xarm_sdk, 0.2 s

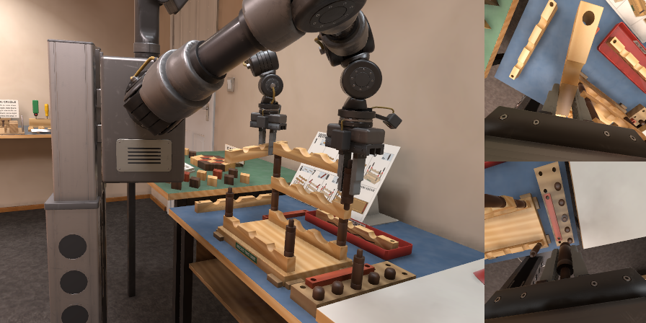R 440 -359 253, 0 0 -100, 27 -96 0, 22. L 431 166 236, 0 0 -100, 64 -77 0, 24. Base. Camera 44 -1050 439, 24 95 -19, 97 -24 5
right.set_servo_cartesian([440.0, -359.4, 253.1, 180.0, 0.1, 15.9])
right.set_gripper_position(170)
left.set_servo_cartesian([431.5, 165.7, 235.9, 179.9, -0.2, 40.1])
left.set_gripper_position(184)
base.move(0.0, 0.0, 0.0)

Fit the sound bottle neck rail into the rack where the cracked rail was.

right.set_servo_cartesian([439.7, -359.9, 252.6, 180.0, 0.0, 15.9])
right.set_gripper_position(3)
left.set_servo_cartesian([413.1, 127.4, 278.6, 180.2, 0.3, 50.3])
left.set_gripper_position(0)
